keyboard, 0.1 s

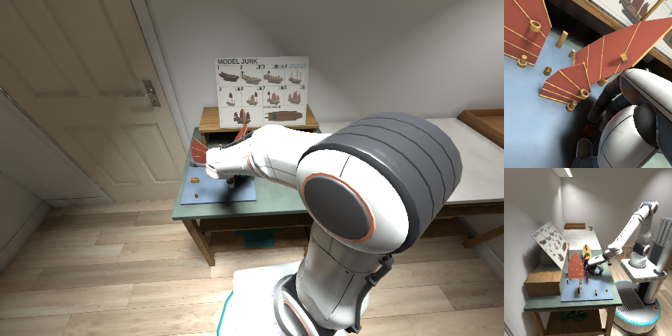R -70 630 514, 1 100 4, 28 -4 96, 17, tips 24 39 154, 24 94 156, 9 62 106, -14 57 94, -31 55 84. Base. Head -8 47. Camera 648, 0 73 68, 100 0 0

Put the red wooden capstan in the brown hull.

> x1 thumb 0 3 0 index 0 -3 0
